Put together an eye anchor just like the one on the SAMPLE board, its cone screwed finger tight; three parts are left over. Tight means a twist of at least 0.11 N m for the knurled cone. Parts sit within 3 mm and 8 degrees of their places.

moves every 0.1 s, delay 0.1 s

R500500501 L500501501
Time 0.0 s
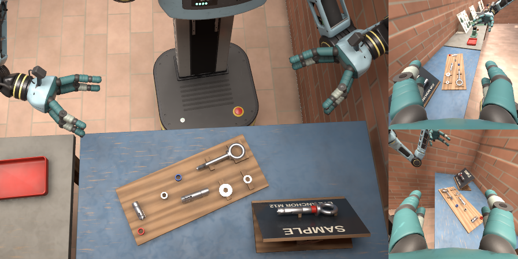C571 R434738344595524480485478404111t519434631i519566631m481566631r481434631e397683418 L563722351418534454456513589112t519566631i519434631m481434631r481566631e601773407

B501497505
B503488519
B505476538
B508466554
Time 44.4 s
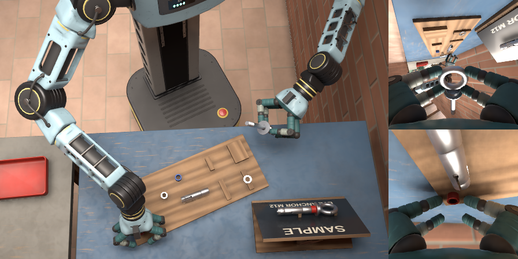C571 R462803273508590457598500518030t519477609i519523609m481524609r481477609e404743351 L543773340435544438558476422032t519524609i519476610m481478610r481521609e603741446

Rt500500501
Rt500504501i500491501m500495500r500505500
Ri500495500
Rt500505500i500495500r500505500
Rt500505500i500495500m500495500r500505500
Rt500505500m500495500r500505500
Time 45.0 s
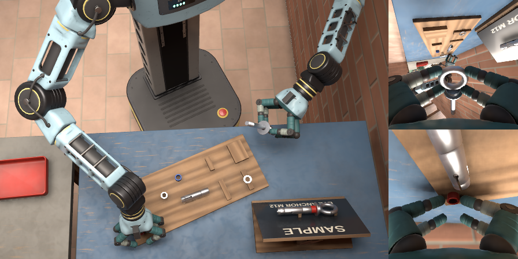C571 R462803273508590457598500518019t519482609i519517609m481518609r481482609e404743351 L543773340435544438558476422032t519524609i519476610m481478610r481521609e603741446

Rt500501500i500499500m500499500r500501499
Rt500501499i500498498m500497498r500503498
Rt500502498i500496497m500496497r500504497
hold
Ri500496499
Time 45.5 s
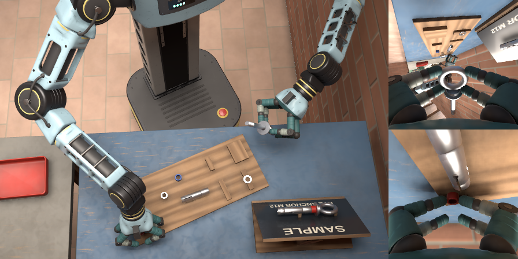C571 R462803273508590457598500518015t519484608i519515608m481514607r481487607e404743351 L543773340435544438558476422032t519524609i519476610m481478610r481521609e603741446

R500499501t500501500i500498500m500501501r500500501
R500495502r500499501
R499491503
R499487504
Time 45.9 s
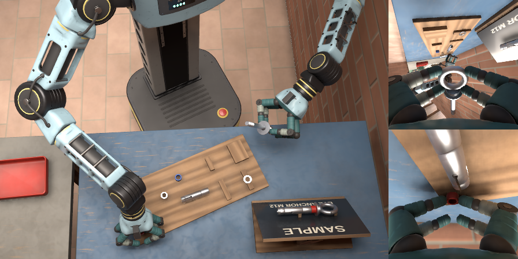C571 R462802274508590457598500518015t519483608i519515609m481514608r481487607e404743351 L543773340435544438558476422032t519524609i519476610m481478610r481521609e603741446

R499485504
R499482504
R499482504
R499484505
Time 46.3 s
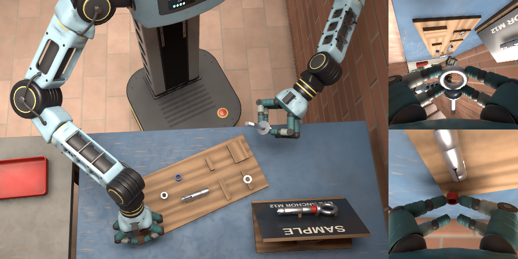C571 R462796275508590457598500518015t519483608i519515609m481514608r481487608e402741351 L543773340435544438558476422032t519524609i519476610m481478610r481521609e603741446

R499489504
hold
hold
hold
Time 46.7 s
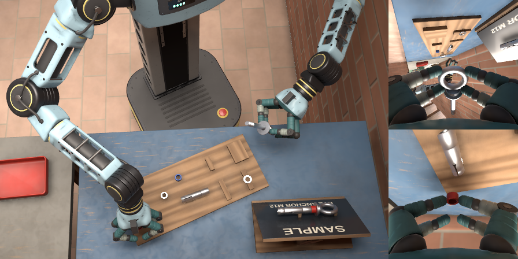C571 R462794275508590457598500518015t519483608i519515609m481514608r481487608e401740351 L543773340435544438558476422032t519524609i519476610m481478610r481521609e603741446

hold
R505485505500498498500
R511470511500496496500
R522457520501493493500
R530453528502490490500
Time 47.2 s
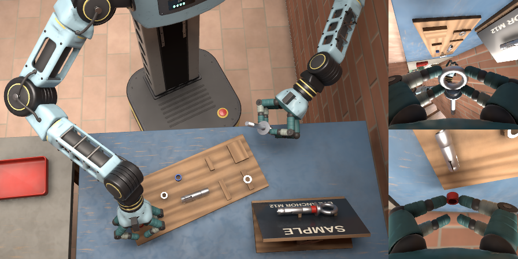C571 R465786278513590457598496522015t519483609i519515609m481514608r481487608e399738351 L543773340435544438558476422032t519524609i519476610m481478610r481521609e603741447

R538453533502487487500i500497498m500499499
R542455536502486486500t500502499r500501499
R545458539502485485500i500496497m500498499
R546460540502485484500t500503499r500502499
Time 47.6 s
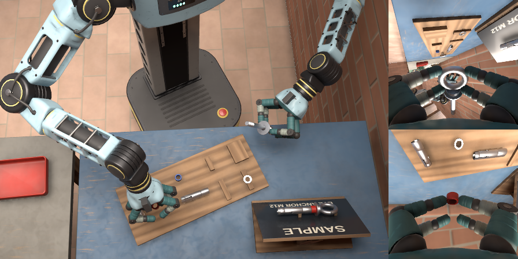C571 R479771289532587462592482535015t519483608i519515608m481513607r481488607e397735350 L543773340435544438558476422032t519524609i519476610m481478610r481521609e603741446

R546462541502485484500
R547463541501485484500i500496498m500498500
R548464542501486484500t500504499i500495498r500502500e510506495
R549465542501486484500
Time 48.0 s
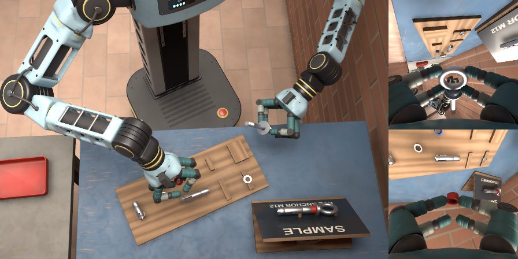C571 R495758303552580470580466549014t519484609i519515608m481511607r481489607e400737349 L543773340435544438558476422032t519524609i519476610m481478610r481521609e603741446

R549466543501486484500 Lt500490496m500514491
R549468543500487484500
R550470544499488485500t500502498i500496498m500501500r500499500
R550473543499489486500
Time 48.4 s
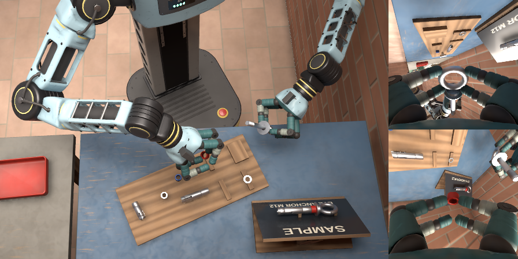C571 R511747316568570479566454560014t519484609i519515609m481511607r481490607e407741347 L543773340435544438558476422033t519525610i519476610m481479610r481521609e603741446

R548478541499491489500t500501499i500497499m500502501r500498501
R543484536500493491500
R535492528t500503499i500496498
R526498520i500495497m500499499r500501499
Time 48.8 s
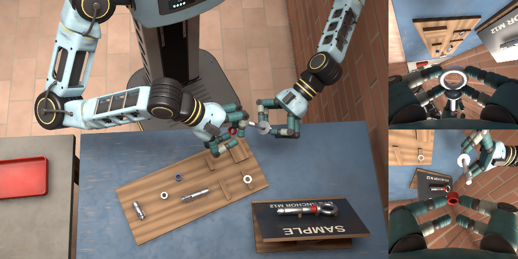C571 R528741329577562485555448565015t519484609i519515609m481512608r481489607e419746344 L543773340435544438558476422033t519525610i519476610m481479610r481521609e603741446

R515502512i500496497m500499499r500500499
Rt500502499i500496498m500500499r500499500
R501501503t500501499i500497499m500501501
hold
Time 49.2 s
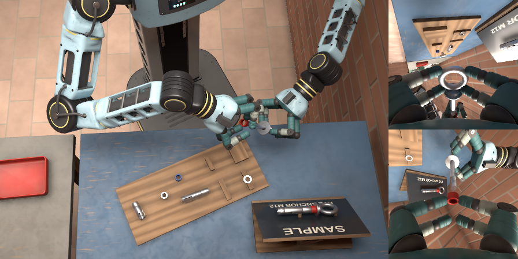C571 R530741331577561485554447565015t519484609i519515609m481512607r481488607e423747344 L543773340435544438558476422033t519525610i519476610m481479610r481521609e603741446

hold
Rt500502499i500497498
R501502502
R503505503499500501500
R506508504
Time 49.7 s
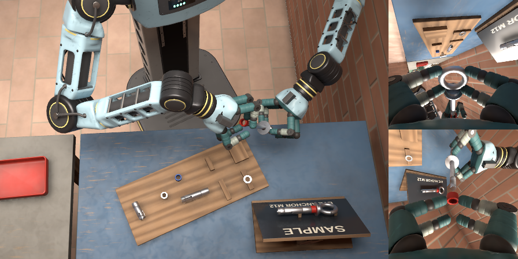C571 R531741332578561485554447565015t519484609i519515609m481513608r481488607e423748344 L543773340435544438558476422033t519525610i519476610m481479610r481521609e603741447

R507512504
R509515504500500501500
R510517505
R511518505
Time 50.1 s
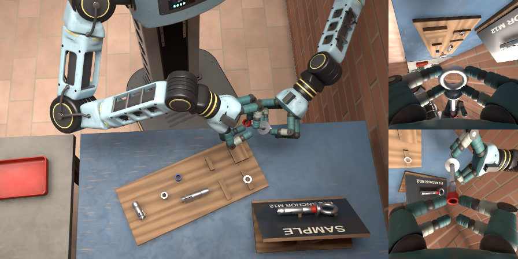C571 R533745332577562485555448566015t519484609i519515609m481513608r481488607e425749345 L543773340435544438558476422033t519525610i519476610m481479610r481521609e603741446

R511518505
R511518505
R510516505
R509515504
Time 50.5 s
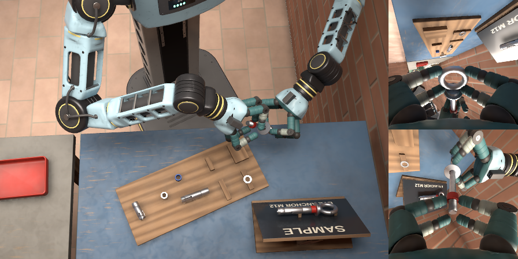C571 R537751334576563485555449566015t519484609i519515609m481513608r481488607e427752347 L543773340435544438558476422033t519525610i519476610m481479610r481521609e603741446

R508514504
R506511503
R503507503
hold
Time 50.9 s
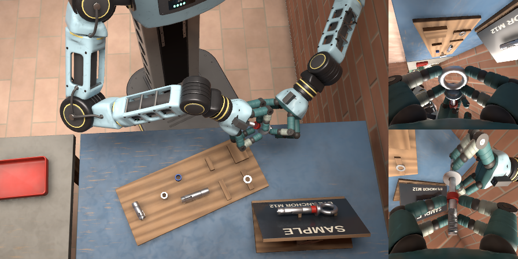C571 R540755335577563485555449566015t519484609i519515609m481513608r481488607e429753348 L543773340435544438558476422033t519525610i519476610m481479610r481521609e603741446

hold
hold
Ri500498499
Rt500501500i500499500
Rt500499500i500501500m500501500r500499500
